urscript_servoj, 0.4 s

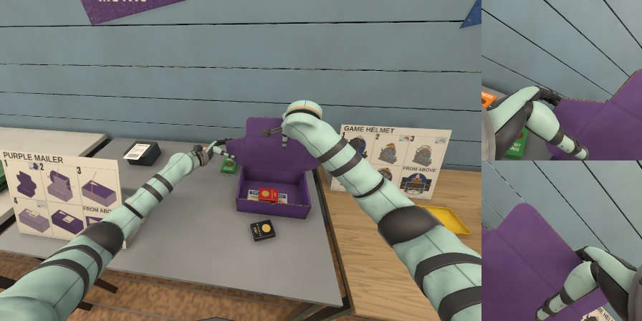R joints 70 22 -34 85 42 -98 78, 662 -48 270, 35 0 -94, 94 1 35, 81, tips 13 -11 103, 18 89 104, 3 89 105. L joints 43 34 -25 73 105 -26 35, 668 134 179, 22 -96 -18, -98 -22 0, 81, tips 13 10 103, 18 -89 104, 3 -90 105. Torso joints 246. Base. Head 9 35. Camera 146 15 598, 73 13 -67, 16 -99 -2
servoj([1.2147, 0.3791, -0.5947, 1.4869, 0.7353, -1.7035, 1.3564]) # right
rq_move(0) # right
set_thumb([0.013, -0.011, 0.103]) # right
set_index([0.018, 0.089, 0.104]) # right
set_middle([0.003, 0.089, 0.105]) # right
servoj([0.7521, 0.6001, -0.4286, 1.2698, 1.8405, -0.4519, 0.6129]) # left
rq_move(0) # left
set_thumb([0.013, 0.010, 0.103]) # left
set_index([0.018, -0.089, 0.104]) # left
set_middle([0.003, -0.090, 0.105]) # left
set_torso([0.246])
set_base([0.000, 0.000, 0.0000])
set_head([0.1580, 0.6109])

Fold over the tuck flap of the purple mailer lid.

servoj([1.1214, 0.4150, -0.6529, 1.6417, 0.6228, -1.6875, 1.4399]) # right
servoj([0.7531, 0.5996, -0.4284, 1.2684, 1.8411, -0.4525, 0.6125]) # left
set_thumb([0.012, 0.011, 0.103]) # left
set_middle([0.003, -0.089, 0.105]) # left
